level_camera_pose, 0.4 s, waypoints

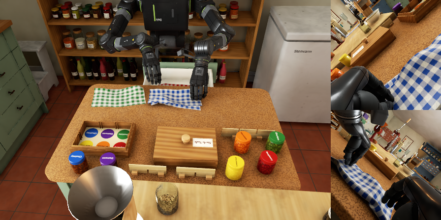R -62 688 1003, 11 88 -45, 22 -47 -86, 36, tips 15 21 124, 21 72 125, 4 72 125, -13 73 122, -28 76 109. L 106 709 897, -4 99 -17, 24 17 96, 0, tips 15 -42 124, 21 -52 126, 4 -50 125, -13 -51 122, -28 -53 109. Base. Camera 1590, -2 66 75, 100 3 0
R484672501511588455522453414036t500500500i500500500m500500500r500500500l500500500 L527677474496599483524517596000t500500500i500500500m500500500r500500500l500500500 B500500500

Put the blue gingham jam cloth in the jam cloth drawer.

Rr500501500 L526679474t500497499i499503499m500501499r500501500
